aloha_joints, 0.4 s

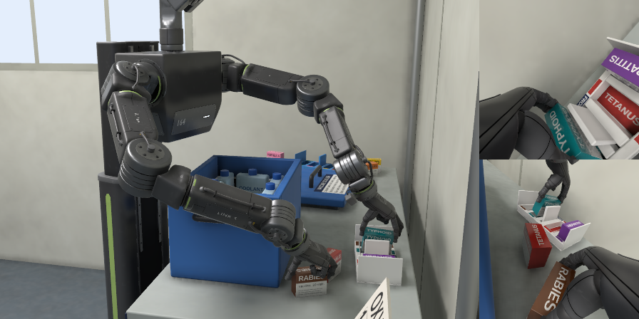R joints 55 41 -80 74 103 -39 -24, 538 -141 46, -24 24 -94, 72 69 0, 81, tips 14 -9 104, 20 88 105, 6 82 105, -8 34 56, -18 33 50. L joints 84 8 -123 60 64 -64 86, 621 109 75, -17 18 -97, -93 -36 10, 69, tips 13 1 104, 21 -81 106, 5 -81 105, -8 -36 47, -18 -35 43. Torso joints 701. Base. Camera 983 -1183 580, -50 83 -23, 86 52 0
[1.458, 0.141, -2.141, 1.051, 1.116, -1.122, 1.497, 0.86, 0.013, 0.001, 0.104, 0.021, -0.081, 0.106, 0.005, -0.081, 0.105, -0.008, -0.036, 0.047, -0.018, -0.035, 0.043, 0.960, 0.715, -1.405, 1.289, 1.798, -0.681, -0.419, 1.00, 0.014, -0.009, 0.104, 0.020, 0.088, 0.105, 0.006, 0.082, 0.105, -0.008, 0.034, 0.056, -0.018, 0.033, 0.050, 0.701, 0.000, 0.000, 0.000]

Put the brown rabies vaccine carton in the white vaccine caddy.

[1.426, 0.162, -2.108, 1.058, 1.052, -1.102, 1.528, 0.67, 0.013, -0.012, 0.105, 0.021, -0.076, 0.107, 0.005, -0.073, 0.106, -0.009, -0.036, 0.047, -0.018, -0.035, 0.043, 0.960, 0.717, -1.405, 1.292, 1.796, -0.679, -0.416, 0.80, 0.013, 0.004, 0.107, 0.019, 0.079, 0.107, 0.005, 0.078, 0.105, -0.008, 0.034, 0.053, -0.017, 0.033, 0.048, 0.700, 0.000, 0.000, 0.000]
